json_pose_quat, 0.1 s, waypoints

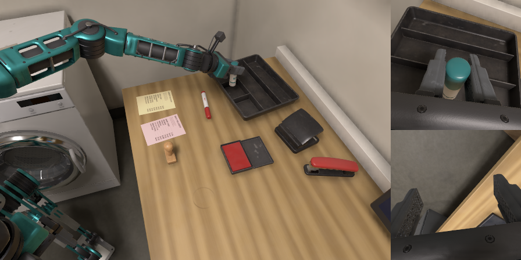R 406 58 256, 0 0 -100, 0 100 0, 94. L 435 831 130, 46 73 -50, 84 -54 0, 28. Camera 676 112 731, -31 53 -79, 88 48 -3
{"right": {"position": [0.406, 0.058, 0.256], "rotation": [0.000, 0.000, 1.000, 0.000], "gripper": 0.094}, "left": {"position": [0.435, 0.831, 0.130], "rotation": [0.240, -0.760, -0.417, -0.437], "gripper": 0.028}}

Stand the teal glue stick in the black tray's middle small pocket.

{"left": {"position": [0.444, 0.843, 0.098], "rotation": [0.240, -0.762, -0.414, -0.436], "gripper": 0.023}}
